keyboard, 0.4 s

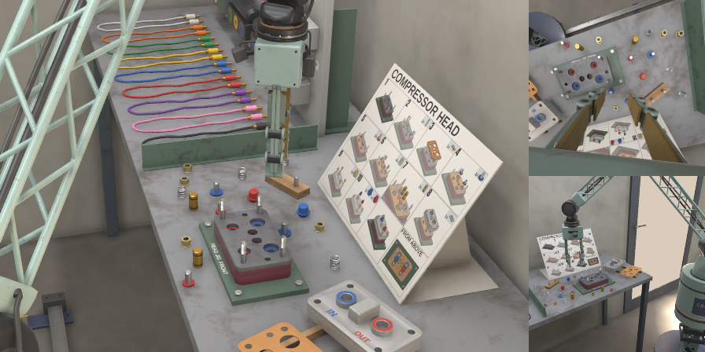R 43 773 1401, 0 100 -2, 13 2 99, 57. Base. Camera 930, 1 50 86, 100 -3 0

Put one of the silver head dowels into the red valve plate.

> d5 f23 w93 q13 x29
